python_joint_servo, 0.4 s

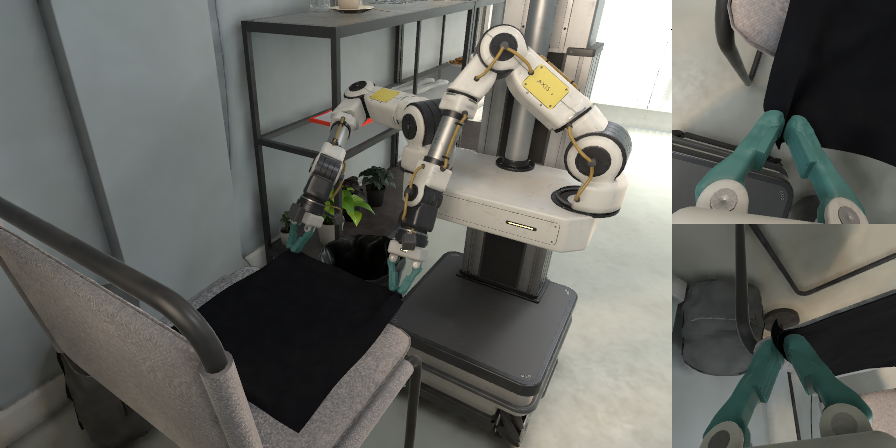R joints 120 88 69 141 50 -51 -132, 344 -371 486, 52 -13 -84, 24 97 0, 2. L joints -89 45 -34 123 -48 9 118, 344 -90 485, 53 5 -85, 9 -100 0, 2. Torso joints 292. Camera 1052 268 1075, -71 -51 -49, -58 81 -2
right.servo_j([2.093, 1.539, 1.202, 2.458, 0.874, -0.890, -2.308])
right.gripper.move(0.002)
left.servo_j([-1.556, 0.786, -0.593, 2.138, -0.838, 0.166, 2.063])
left.gripper.move(0.002)
torso.move(0.292)

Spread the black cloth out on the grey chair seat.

right.servo_j([2.122, 1.476, 1.524, 2.519, 1.138, -0.952, -2.358])
right.gripper.move(0.000)
left.servo_j([-1.594, 0.472, -0.679, 2.208, -0.928, 0.350, 1.930])
left.gripper.move(0.001)
